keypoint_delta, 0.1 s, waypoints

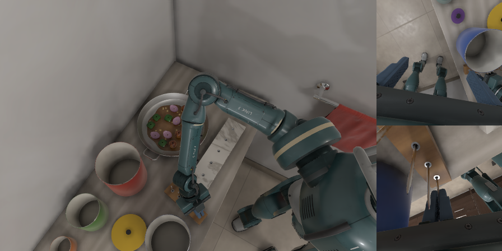R 48 1007 152, 26 89 -36, 81 0 59, 4. L 27 780 -73, 0 100 0, -42 0 91, 110. Base. Camera 1083, 0 89 46, 100 -1 0

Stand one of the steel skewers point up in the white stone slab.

R500499499504501505497501499 L500501500 B500500500
